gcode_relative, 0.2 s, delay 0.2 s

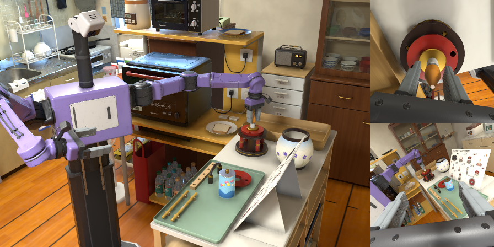R 545 -100 437, -18 97 -15, 96 13 -24, 94. L 203 803 176, -1 -1 -100, 7 -100 1, 42. Base. Camera 1677 -392 1000, -80 43 -41, 48 88 -2

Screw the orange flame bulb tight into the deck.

T2 G91 G1 X-0.5 Y-0.4 Z-0.6 A0.1 B0.0 C22.8 S42.3
